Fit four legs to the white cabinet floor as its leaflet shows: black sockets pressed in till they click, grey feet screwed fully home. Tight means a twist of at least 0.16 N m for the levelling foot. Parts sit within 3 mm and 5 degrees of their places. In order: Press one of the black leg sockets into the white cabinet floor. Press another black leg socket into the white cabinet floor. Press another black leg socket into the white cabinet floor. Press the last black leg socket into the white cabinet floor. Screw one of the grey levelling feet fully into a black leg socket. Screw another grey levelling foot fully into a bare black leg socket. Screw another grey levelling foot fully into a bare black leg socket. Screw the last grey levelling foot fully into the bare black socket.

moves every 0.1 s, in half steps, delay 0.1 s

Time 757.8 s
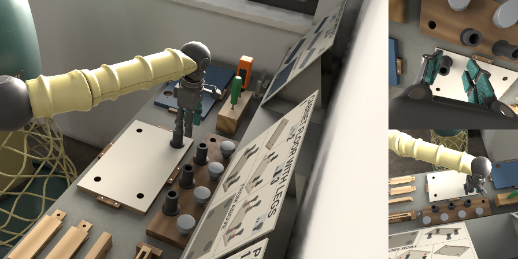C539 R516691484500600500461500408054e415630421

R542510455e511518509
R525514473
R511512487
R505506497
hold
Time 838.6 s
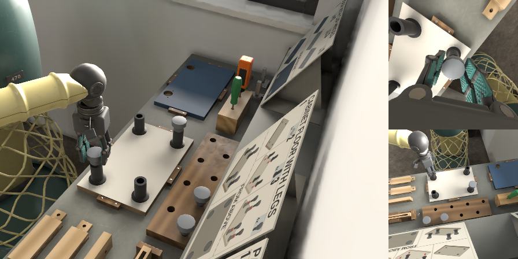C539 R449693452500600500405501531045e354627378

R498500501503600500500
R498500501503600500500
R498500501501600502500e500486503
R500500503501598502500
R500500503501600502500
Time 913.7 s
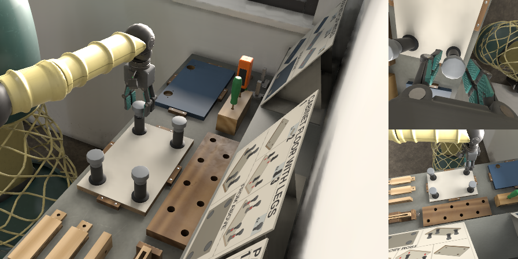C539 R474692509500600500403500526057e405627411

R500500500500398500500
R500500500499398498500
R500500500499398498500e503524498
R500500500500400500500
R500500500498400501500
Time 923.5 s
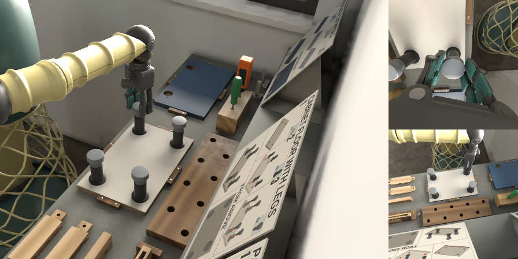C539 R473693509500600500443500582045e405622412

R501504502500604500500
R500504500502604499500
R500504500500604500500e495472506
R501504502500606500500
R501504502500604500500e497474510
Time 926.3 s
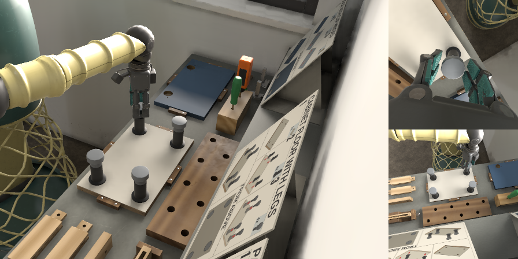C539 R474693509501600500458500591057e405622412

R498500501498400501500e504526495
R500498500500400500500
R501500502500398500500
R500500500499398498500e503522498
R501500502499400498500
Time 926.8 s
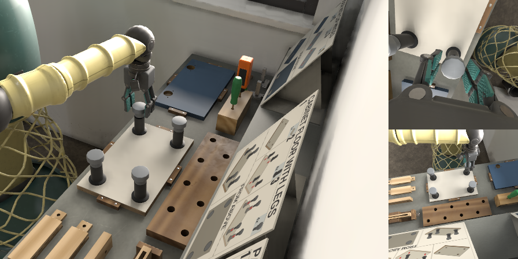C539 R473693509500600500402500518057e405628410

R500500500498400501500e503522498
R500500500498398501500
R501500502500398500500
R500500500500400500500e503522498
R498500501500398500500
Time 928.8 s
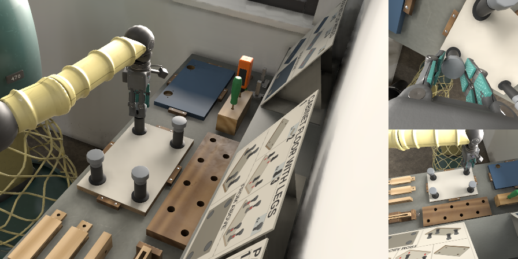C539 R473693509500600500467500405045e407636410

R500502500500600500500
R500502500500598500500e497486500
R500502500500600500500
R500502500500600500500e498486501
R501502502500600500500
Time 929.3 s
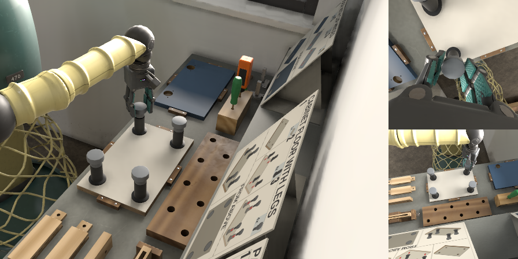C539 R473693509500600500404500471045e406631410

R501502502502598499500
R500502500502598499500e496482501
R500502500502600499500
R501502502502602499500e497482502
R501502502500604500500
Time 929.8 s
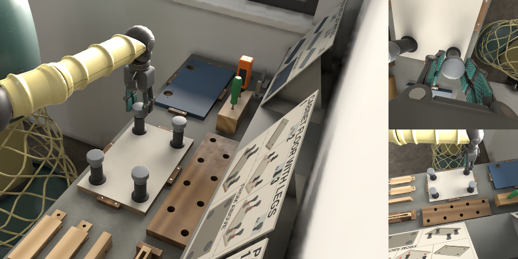C539 R473693509500600500421500561045e405626411

R501504502500606500500e498480504
R500504500502604499500
R500504500502604499500
R501504502500604500500e497474507
R501504502500604500500
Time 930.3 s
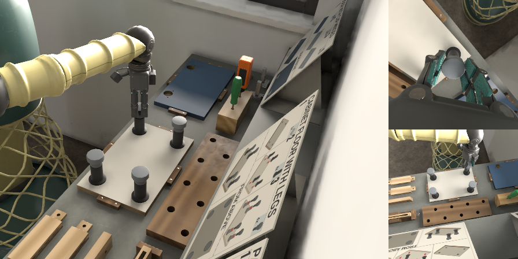C539 R473693509500600500508500600045e405619413

R501504502502604499500e496476505
R500504500502604499500
R501504502500604500500e496472508
R501504502500604500500
R501504502502598499500
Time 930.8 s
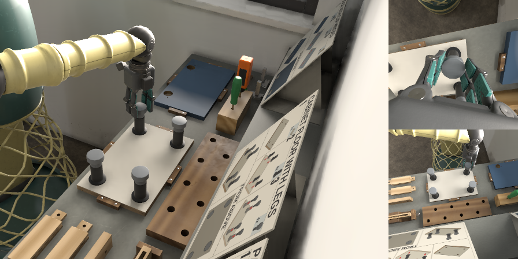C539 R473693509500600500588500547045e404610415

R500504500502560499500
R501504502500520500500
hold
hold
R498502501502488499512e500512493
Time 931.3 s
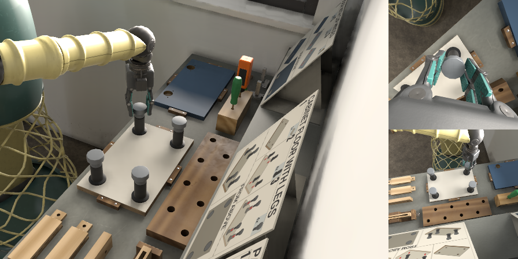C539 R474694509500600500598500522045e403607417

R498502501502470499500
R500500500499440498500
R500498500499414498500e505532489
R500500503500402500500
R500500500500398500500
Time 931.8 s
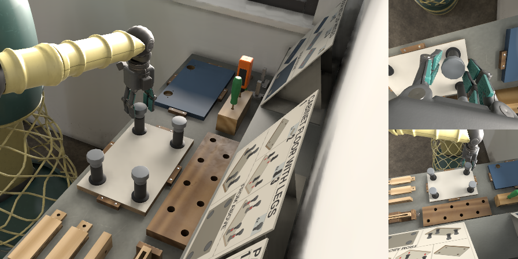C539 R473694509500600500567500574057e404614414

R500500500500398500500
R500500500500400500500e504532492
R500500500500400500500
R502500499500398500500
R501498502499398498500e504526495
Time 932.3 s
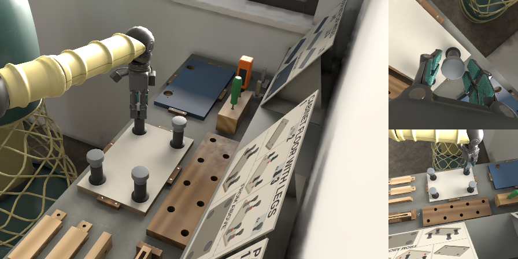C539 R473694509500600501476500597057e405621412

R498500501499400498500
R500500500498398501500
R500500500498398501500e505526497
R500502500500400500500
R500500500500400500500
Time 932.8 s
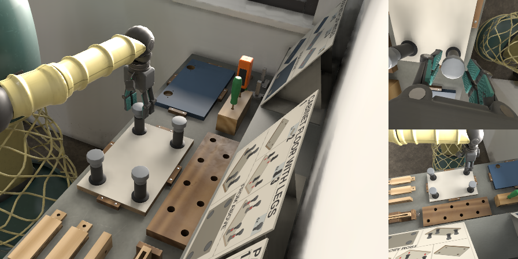C539 R473694509500600500407500536057e405628410

R500500500500400500500
R500500503500400500500e503524498
R501500502500400500500
R500500500499398498500
R500500500497398500500e504520499
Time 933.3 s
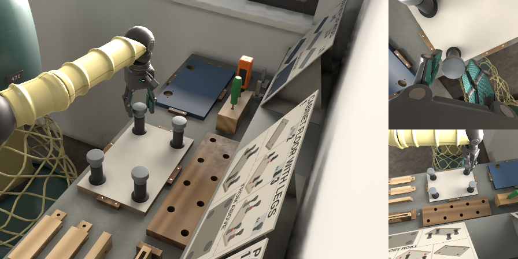C539 R473694509500600501417501444057e406633410

R500500500498398501500
R501500502500398500500
R500500500500400500500
R498500501500400500500e502518499
R500500500500400500500
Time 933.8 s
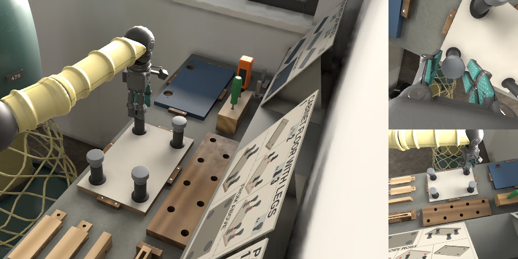C539 R473694509500600500499500400057e407638409

R500500500499402498500
R500498500499420498500e501508502
R501500502500448500460
R500502500500482500460
R500502500500514500460
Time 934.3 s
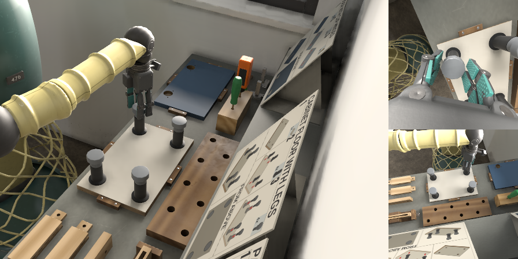C539 R474694509500600501555500417046e407640409

R500502500498550501490e501494502
R500502500500582500490
R500502500500596500490e500492500
R498502501500600500500
R498504501500600500500
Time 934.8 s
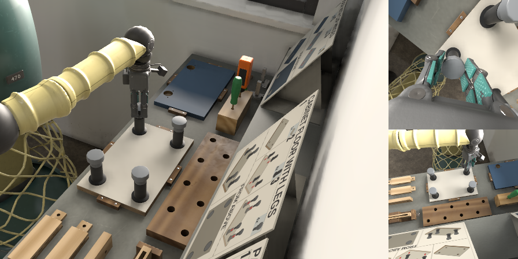C539 R474694509501600500486500401045e407638410

R498504501501598502500e498488501
R498504501501600502500
R498506501503602500500e497490500
R498506501502602499500
R500508503500604500500e498488501
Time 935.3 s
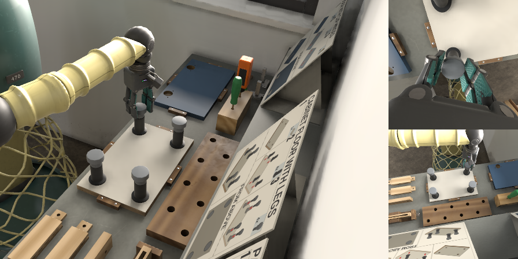C539 R473694509500600500411500454045e406633410

R500508503500604500500e500490503
R500508503502604499500e498488501
R501510502502602499500e497486500
R501510502502602499500e498486501
R501512502500604500500e498486501
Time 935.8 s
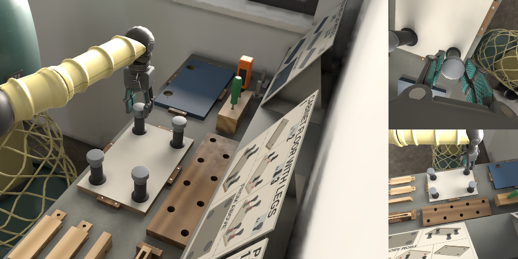C539 R473694509500600500413500549045e406628410

R501512502500604500500e498482504
R501514502500604500500e498482504
R500514500500604500500e498482504
R500514500501604502500e500486503
R500516500501604502500e499482506
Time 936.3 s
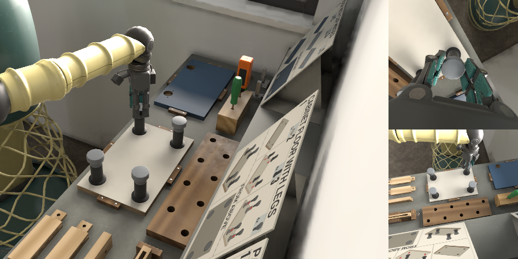C539 R473694509501600500493500600045e405622412

R501516502501602502500e499482506
R501518502501604502500e499484506
R500518500501606502500e500482507
R500520500501604502500e499482506
R500520500501602502500e499478508
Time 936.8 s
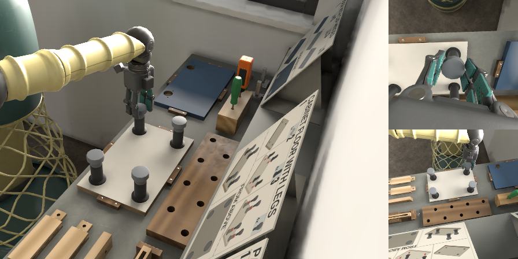C539 R473694509500600500579500561045e404615414

R500520500500598500500e499480508
R500522500500584500500
R500522500500564500500
R500522500503544500500
R500522500503526500500
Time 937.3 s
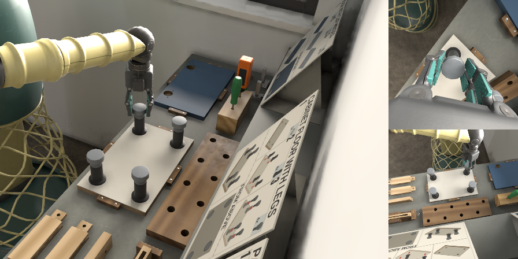C539 R473694509500600500600500498045e403608416

R499522498500512500500
hold
R500522500500502500500
hold
R500518500
R500510500
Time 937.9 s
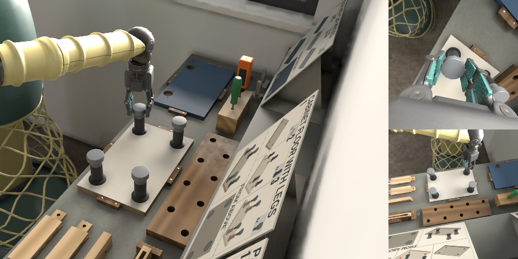C539 R473694509500600500600500492045e403608416

R500504500500500500520
hold
hold
hold
R500492500
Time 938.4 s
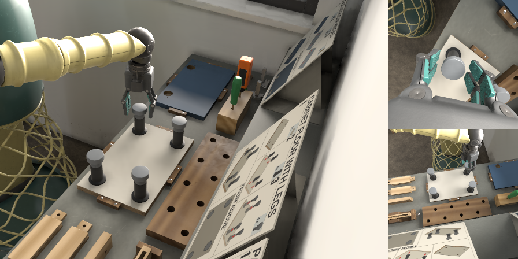C539 R473695509500600500600500492065e403608416

R500476500
R498458501500500500514
R492440503e486478498
R486430505500500500540
R477430506500500500533
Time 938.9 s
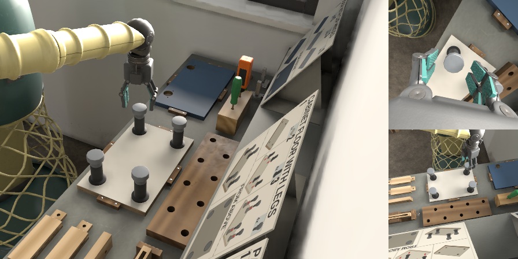C539 R472684509500600500600500492083e400602416

R474440509
R479458508
R486478505
R494492502
hold
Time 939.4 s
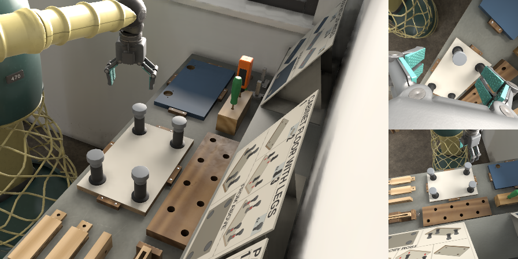C539 R467672511501600500600499492112e396596416

hold
hold
hold
hold
hold
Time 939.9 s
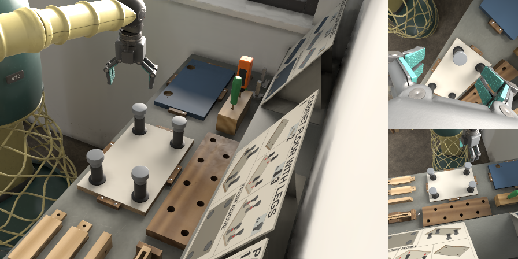C539 R467672511500600500600500492112e396596416

hold
hold
hold
hold
hold
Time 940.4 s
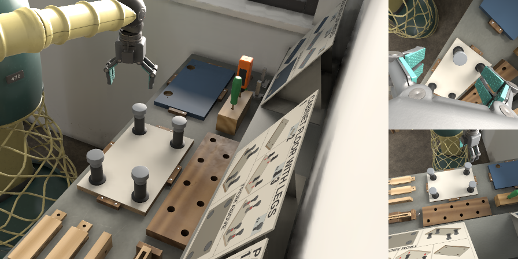C539 R467672511500600500600500492112e396596416

done
